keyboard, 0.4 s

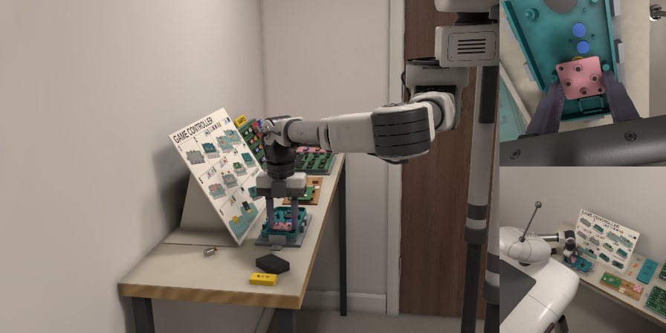R 54 446 1168, 0 100 0, 97 0 -24, 44. Base. Camera 483, -1 25 97, 100 6 0

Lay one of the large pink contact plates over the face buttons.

> r5 z3
